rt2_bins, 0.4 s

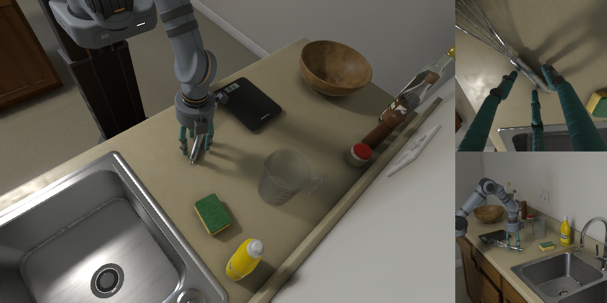R 595 1 24, 0 0 -100, 80 60 0, 64. Camera 938 -274 679, -33 43 -84, 66 74 12

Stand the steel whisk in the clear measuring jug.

0 128 128 121 128 128 128 128
